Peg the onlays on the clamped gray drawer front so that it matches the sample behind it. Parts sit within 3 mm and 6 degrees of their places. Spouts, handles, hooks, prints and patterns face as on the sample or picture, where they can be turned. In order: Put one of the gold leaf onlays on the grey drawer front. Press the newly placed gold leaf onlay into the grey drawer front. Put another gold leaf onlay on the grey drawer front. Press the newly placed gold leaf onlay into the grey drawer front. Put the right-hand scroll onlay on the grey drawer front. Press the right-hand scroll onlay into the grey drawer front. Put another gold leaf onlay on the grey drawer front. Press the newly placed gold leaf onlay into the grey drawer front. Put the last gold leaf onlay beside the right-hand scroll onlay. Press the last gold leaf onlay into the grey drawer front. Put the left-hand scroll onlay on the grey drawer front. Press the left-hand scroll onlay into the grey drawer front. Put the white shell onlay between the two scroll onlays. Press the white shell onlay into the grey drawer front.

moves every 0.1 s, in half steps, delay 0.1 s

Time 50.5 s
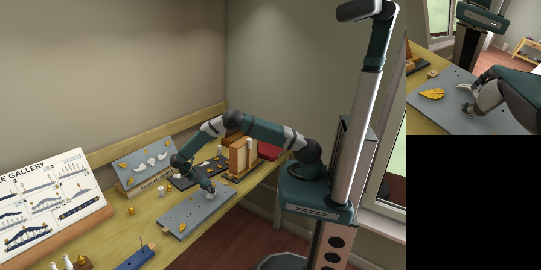C525 R501693499525592530578500437025t515519624i516575625m506543574e530590484

R497530495
R496534493
R496534491501498502500
R496534493i498501501
Ri497502501
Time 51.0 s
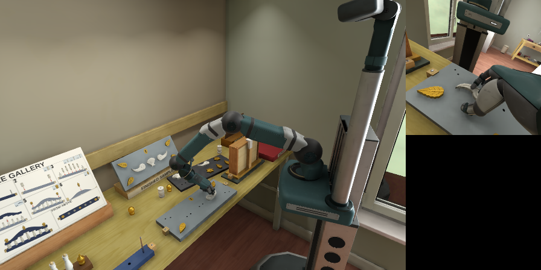C525 R501695498526592529578497438025t515518624i517574624m506543574e529593484

hold
Ri497502501
R498530492t500494500i496508502
R499512494502500504500i496509502
R502492499501500502500i496510502
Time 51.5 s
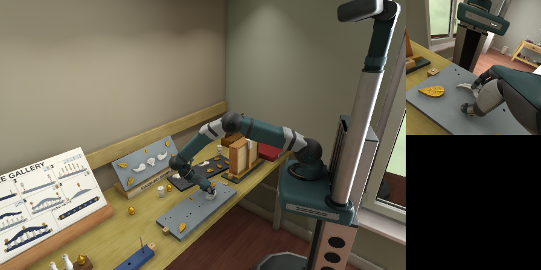C525 R501695499527592528578496438029t515515624i515576626m506543574e529593485

R510478502501502502500t500498500i497510500
R521466507503504501500i500504499
R537462520503508501500i502498499
R547462532501512502500i502496500
R560464539500514500500i502497500
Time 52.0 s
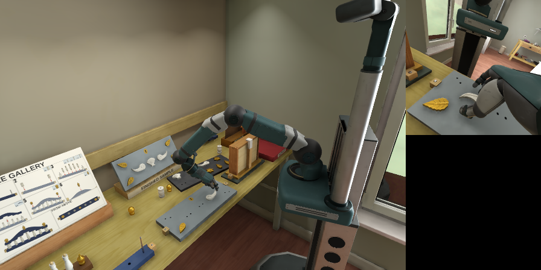C525 R508687503528592527575497434035t515513624i514582625m506543574e535583488

R569466544500518500500
R572460545500520500500
R572450545500520500500
R572446545499522498500
R569446544501522497500
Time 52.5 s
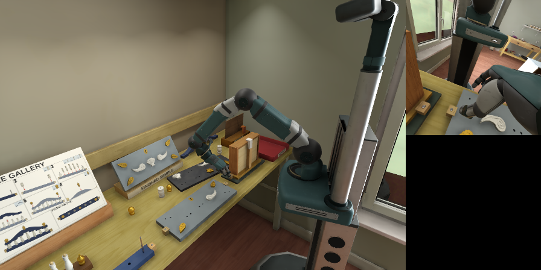C525 R527675515532592522562497421034t515513624i515581626m506543574e549568496

R563450540501522497500
R556458535499518498500
R541468524499514498500
R526480516502510499500
R510490506
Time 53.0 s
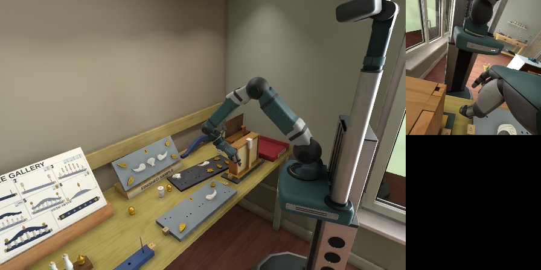C525 R541665523535592516549497413034t515513624i515581626m506543574e560560501

hold
hold
hold
hold
B500500504
B500500512
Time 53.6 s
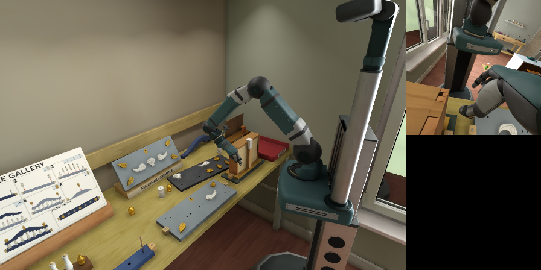C525 R541665523535592516548497412034t515513624i515581626m506543574e560560500

B500500523
B500500532
B500500540
B500500547
B500500555
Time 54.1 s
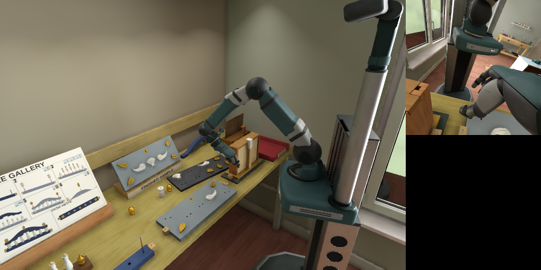C525 R535665515533592520557497418034t515513624i515581626m506543574e556560492

R501500497 B500500561
B500500567
B500500572
B500500577
B500500580
